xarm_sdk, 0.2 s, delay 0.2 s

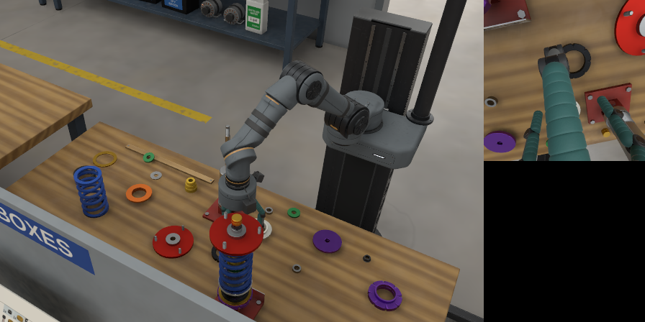R 597 -159 92, 1 0 -100, 52 -86 1, 113. Base. Camera 1413 295 1159, -67 -36 -65, -49 87 2
arm.set_servo_cartesian([597.4, -159.4, 91.6, 179.7, -0.2, 31.2])
arm.set_gripper_position(750)
base.move(0.0, 0.0, 0.0)

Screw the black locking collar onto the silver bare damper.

arm.set_servo_cartesian([605.5, -161.4, 29.6, 179.8, -0.2, 22.0])
arm.set_gripper_position(591)
base.move(0.0, -0.2, 0.0)
